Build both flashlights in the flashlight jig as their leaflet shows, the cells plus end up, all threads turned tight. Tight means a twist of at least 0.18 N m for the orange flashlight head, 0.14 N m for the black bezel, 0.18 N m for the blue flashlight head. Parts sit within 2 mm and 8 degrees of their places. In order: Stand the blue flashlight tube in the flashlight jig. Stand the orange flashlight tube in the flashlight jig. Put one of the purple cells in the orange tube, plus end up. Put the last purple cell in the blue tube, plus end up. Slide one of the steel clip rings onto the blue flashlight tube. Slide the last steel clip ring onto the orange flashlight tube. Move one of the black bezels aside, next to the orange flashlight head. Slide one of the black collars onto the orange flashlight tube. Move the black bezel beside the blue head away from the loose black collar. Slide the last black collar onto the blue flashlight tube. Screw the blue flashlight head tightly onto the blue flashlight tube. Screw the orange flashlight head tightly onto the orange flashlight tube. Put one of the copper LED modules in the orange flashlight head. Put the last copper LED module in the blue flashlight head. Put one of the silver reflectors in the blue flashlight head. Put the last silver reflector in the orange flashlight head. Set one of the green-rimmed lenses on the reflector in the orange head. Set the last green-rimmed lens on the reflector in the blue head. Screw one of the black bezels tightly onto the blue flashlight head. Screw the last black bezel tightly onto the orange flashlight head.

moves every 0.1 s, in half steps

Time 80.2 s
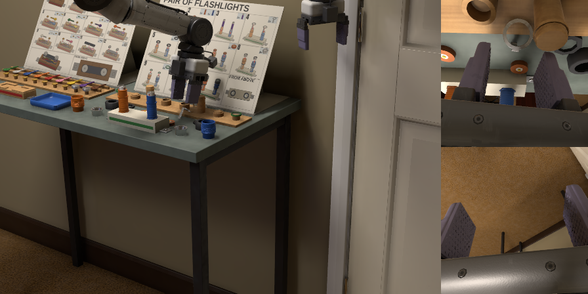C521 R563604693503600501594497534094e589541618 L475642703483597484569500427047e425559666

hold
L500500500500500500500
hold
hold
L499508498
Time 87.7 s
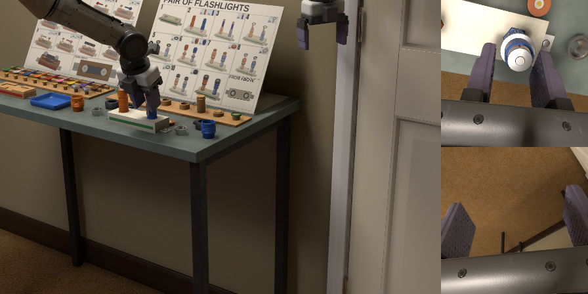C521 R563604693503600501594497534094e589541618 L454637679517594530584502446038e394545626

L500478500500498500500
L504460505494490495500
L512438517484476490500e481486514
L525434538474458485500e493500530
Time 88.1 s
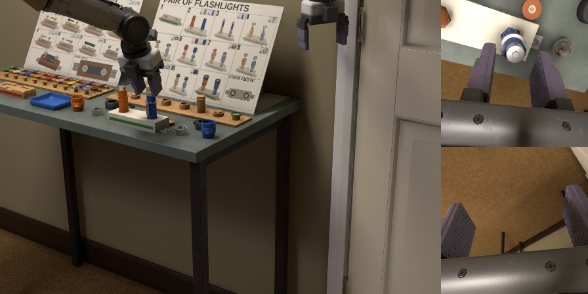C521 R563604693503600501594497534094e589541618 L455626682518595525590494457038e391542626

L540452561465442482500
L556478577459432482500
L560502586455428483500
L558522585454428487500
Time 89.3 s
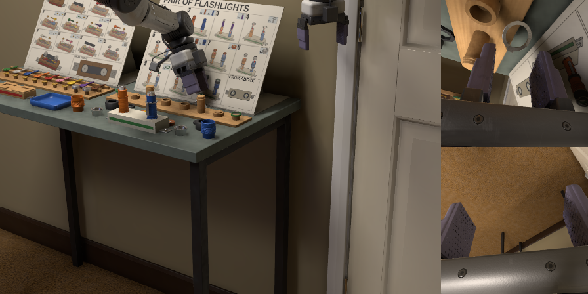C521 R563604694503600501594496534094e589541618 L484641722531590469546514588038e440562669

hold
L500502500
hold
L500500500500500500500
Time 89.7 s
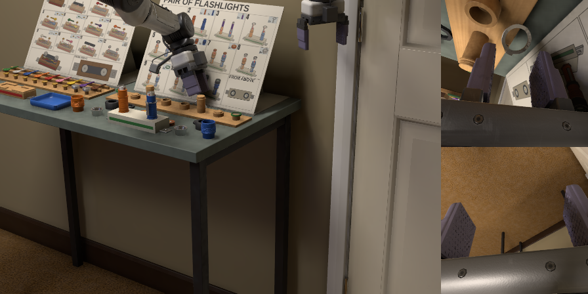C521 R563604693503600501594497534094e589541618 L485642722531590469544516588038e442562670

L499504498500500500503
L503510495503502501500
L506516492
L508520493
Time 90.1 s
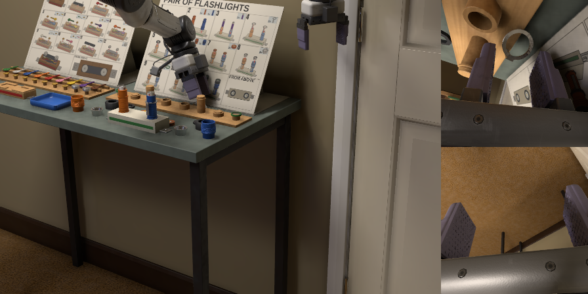C521 R563604693503600501594497534094e589541618 L485645720530590469544515588041e443562670

L506520494
L505516496
L503510497
L502504499
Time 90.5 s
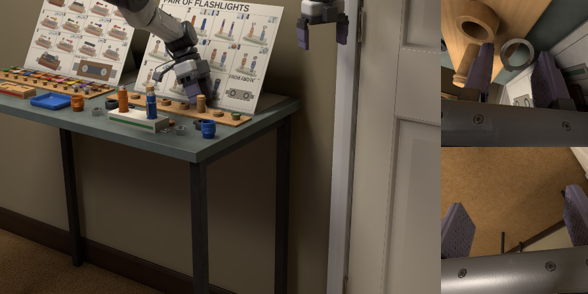C521 R563604694503600501594497534094e589541618 L486647720530590469545515588041e445562670

hold
hold
L500500500500500500460
hold
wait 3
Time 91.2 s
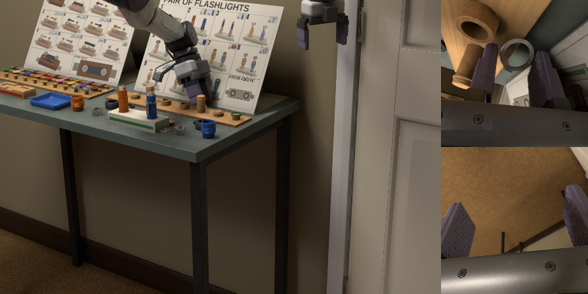C521 R563604693503600501594497534094e589541618 L486648720530590469545515588031e445562670

hold
hold
hold
L500492500
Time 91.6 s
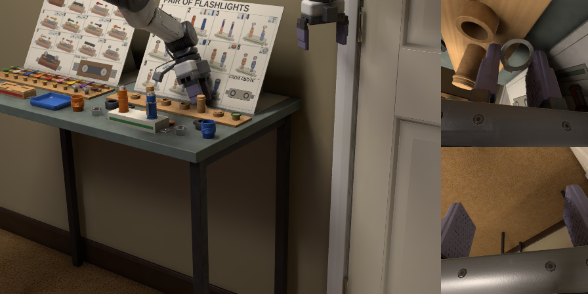C521 R563604693503600501594497534094e589541618 L486647720530590469545515588029e445562670

L500478500
L497458497
L489438493500502500500
L474428485506510498500
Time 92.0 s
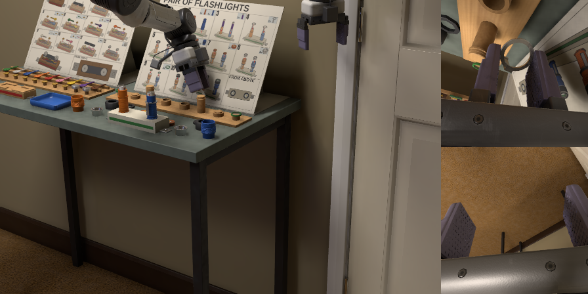C521 R563604693503600501594497534094e589541618 L485637719530591470546514588029e440563666

L452428473513522496500
L431434461521536493500e403488445
L422440458527546494500e392476444
L417446455530552495500
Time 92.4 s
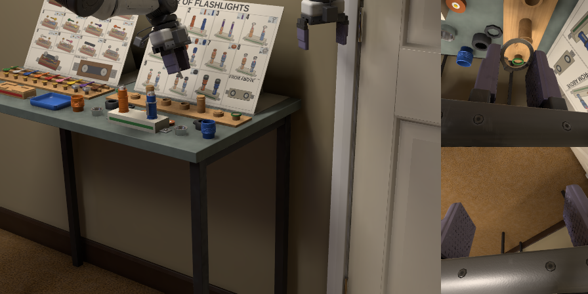C521 R563604694503600501594497534094e589541618 L470622711526594479569498573029e421560654

L414452454530556495500
L411458450530558497500
L407468452531558499500
L407484450530558501500
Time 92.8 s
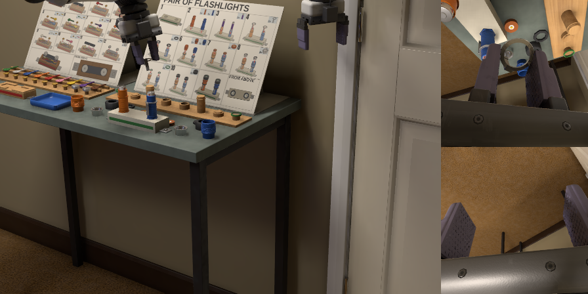C521 R563604693503600501594497534094e589541618 L451614701521597491592484535029e399550641

L409508451528558504500
L423532461526556504500
L450552474525554507500
L473554488521546508500
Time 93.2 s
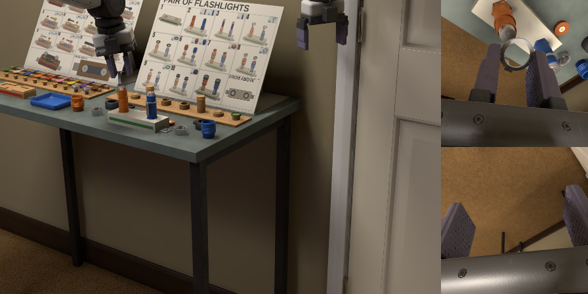C521 R563604693503600501594497534094e589541618 L437622693515599503598485491029e387540633

L490542495514532506500
L496524499508518504500
L499510503504508501500
hold
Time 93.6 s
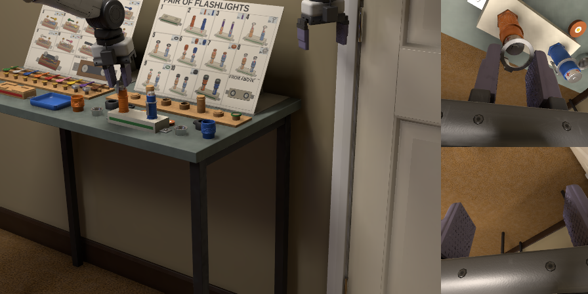C521 R563604693503600501594497534094e589541618 L436627693514599507597488479029e388540633

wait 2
L500502500
L500506500
L502510499
L502510499501498502500
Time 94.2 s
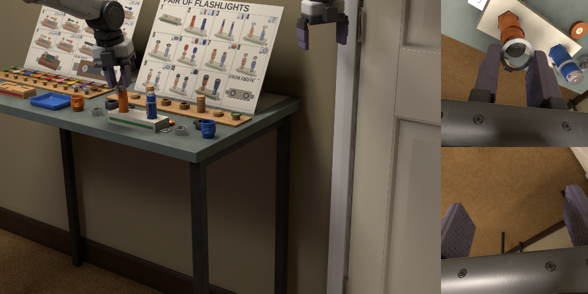C521 R563604693503600501594497534094e589541618 L436628693514599507597488479029e388541633

L500512500
L500512500500498500500
L500510500
L500508500
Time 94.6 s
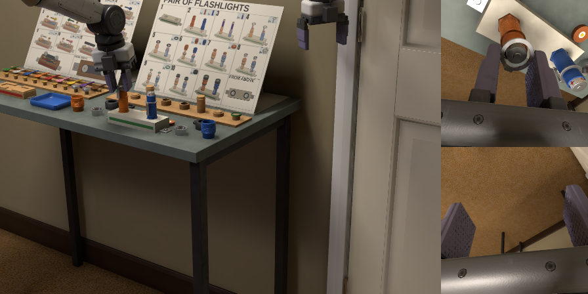C521 R563604693503600501594497534094e589541618 L436630693513599508597488480029e389542633

L500508500
L499506498
L499504496502500499500
L499504496510500497500
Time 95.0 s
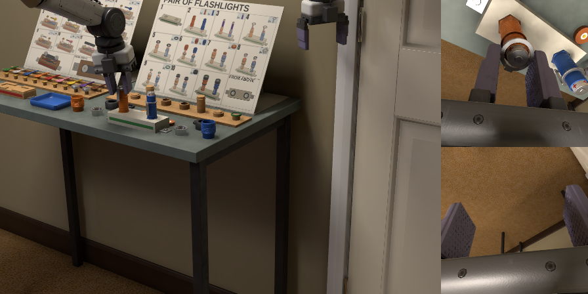C521 R563604694503600501594497534094e589541618 L436632693514599508597488480029e390542633

L499506498518500497500
L500508500523500495500
L501510504525500494500
L501510504520500496500
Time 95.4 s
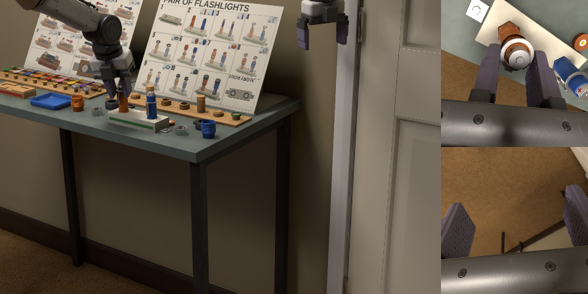C521 R563604693503600501594497534094e589541618 L436634693517596523597488478029e390542627

L501510502
L501508502
L500508500
L500510500
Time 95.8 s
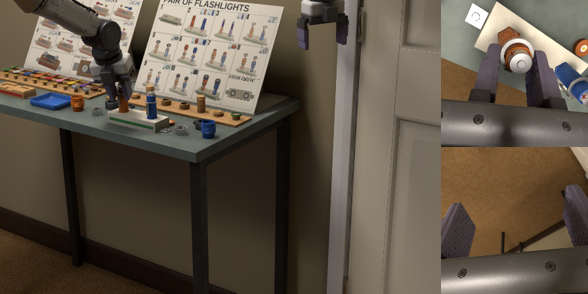C521 R563604694503600501594497534094e589541618 L436636693518595527597488478029e391543627

L500510500
L500506500
hold
hold
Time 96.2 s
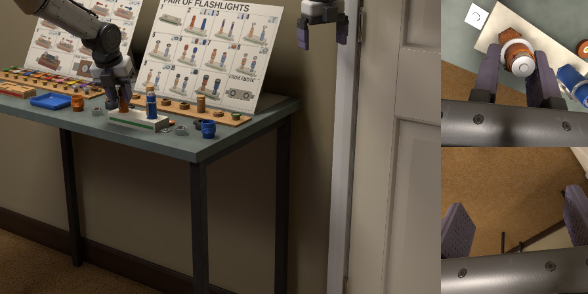C521 R563604693503600501594497534094e589541618 L436637693518595527597488478029e392543627

L500500500500500500523
hold
hold
hold
hold
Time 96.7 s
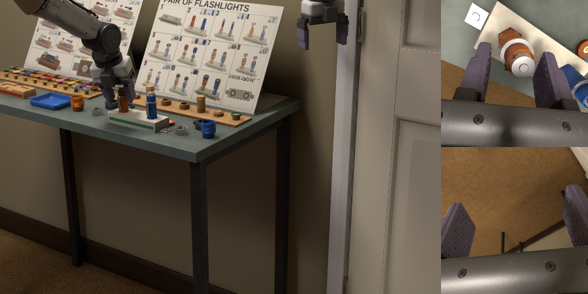C521 R563604693503600501594497534094e589541618 L436637693518595527597488478050e392543627

hold
hold
L500490500
L500476500
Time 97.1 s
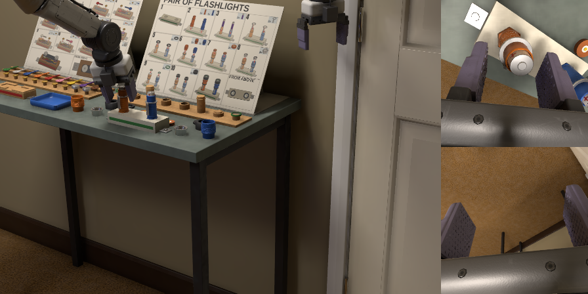C521 R563604693503600501594497534094e589541618 L436635693518595527597488478052e392543627

L497454505499504503500
L494430514497510505500e462468512
L484430536495518510500
L473450561492526515500
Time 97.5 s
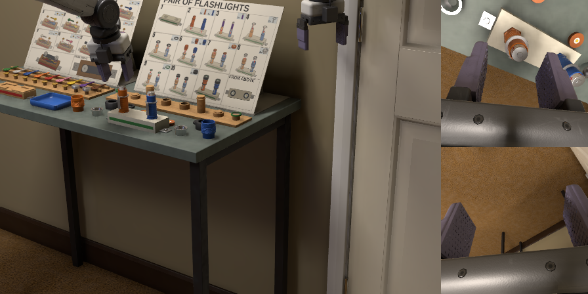C521 R563604693503600501594497534094e589541618 L433622698515596523595493468052e385537630

L468486579488530516500
L464522587486532517500
L465550582486534515500
L468568573486534515500
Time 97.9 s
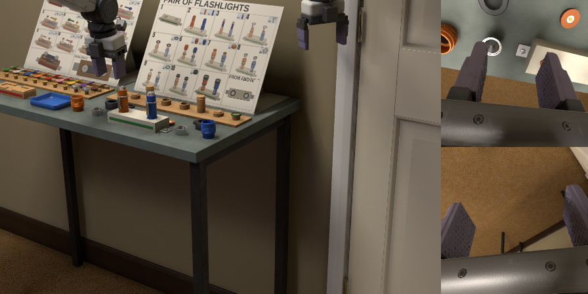C521 R563604694503600501594497534094e589541618 L426629716507599510584499446052e387540648

L476572556488532514500
L483568539489530512500
L488554521490522507500
L495536510494514506500
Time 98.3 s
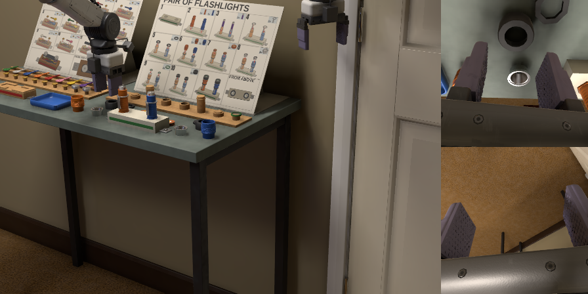C521 R563604694503600501594497534094e589541618 L422642724501600501572500431052e396545663

L499520503497508503500
hold
hold
L500502500
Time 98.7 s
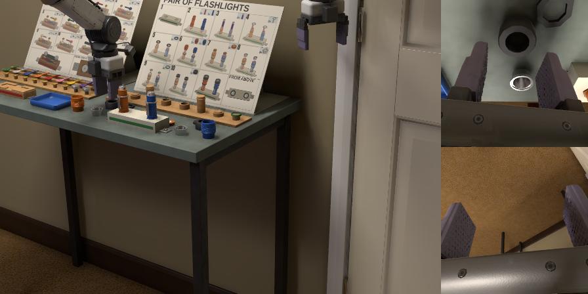C521 R563604693503600501594497534094e589541618 L422644724500600500571500429052e398546665

L499510498
L499520498
L502526499
L502528499
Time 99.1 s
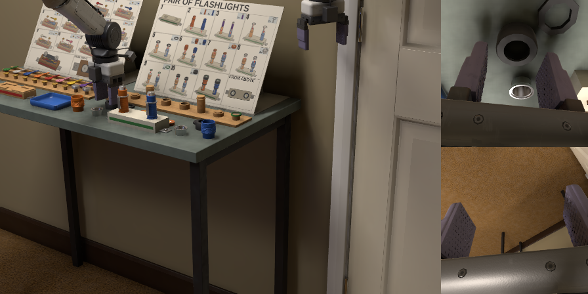C521 R563604694503600501594497534094e589541618 L422648724500600500571500429052e401547666

L500524500501500502500
L500518500
hold
L500502500
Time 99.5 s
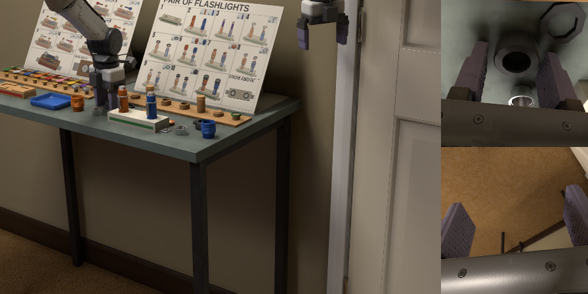C521 R563604693503600501594497534094e589541618 L422651724500600500571500429052e404549667

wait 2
L500500500500500500460
L500500500500500500460
L500500500500500500460
L500500500500500500460
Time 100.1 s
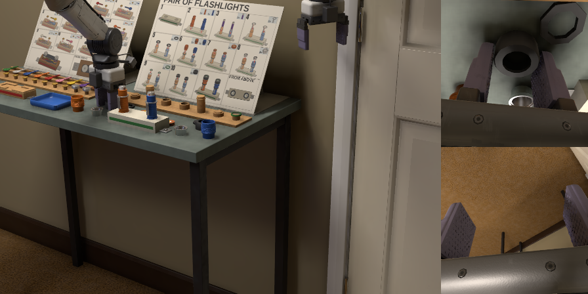C521 R563604693503600501594497534094e589541618 L422651724500600500571501429039e404549667

L500500500500500500461
hold
L500492500
L498478501500498500500
